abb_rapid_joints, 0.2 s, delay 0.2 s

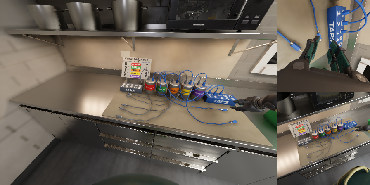R joints 137 93 47 114 65 59 -34, 696 -624 135, 66 -11 -74, 63 -44 63, 36. Torso joints 660. Base. Camera 137 10 603, 80 10 -60, 13 -99 0
MoveAbsJ [137.2,93.5,47.0,114.3,65.4,59.3,-33.8], vmax, fine, tool0;
g_MoveTo 36.3;
Set_torso [659.7];
Set_base [0.0,0.0,0.0];

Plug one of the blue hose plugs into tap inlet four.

MoveAbsJ [137.4,90.2,47.7,110.3,78.0,67.9,-52.1], vmax, fine, tool0;
